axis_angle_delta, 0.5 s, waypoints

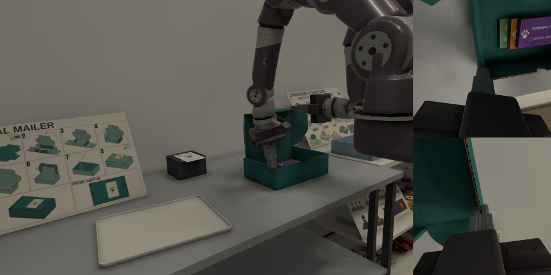R 516 -78 1032, 99 13 -5, 5 0 100, 2. L 427 126 887, 0 -17 -98, -27 -95 17, 0. Base. Camera -204 710 1153, 85 -48 -20, -50 -86 -7

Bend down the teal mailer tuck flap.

right position: -3.8 0.0 0.7; rotation: 0.00 1.00 -0.03 6.5; gripper: 0.0
left position: -0.1 -0.1 -0.4; rotation: 0.31 0.95 0.03 0.3
base: 0.0 0.0 0.0
